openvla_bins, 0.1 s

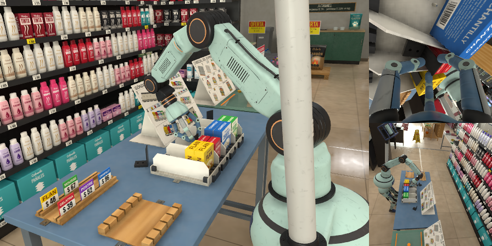R 32 54 1181, 55 83 4, 71 -44 -55, 35, tips 0 -21 143, 25 10 146, -26 10 146. Base. Camera 565, -3 -94 -35

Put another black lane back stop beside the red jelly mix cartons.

130 130 128 128 128 128 35 128 128 128 128 128 128 128 128 128 128 128 128
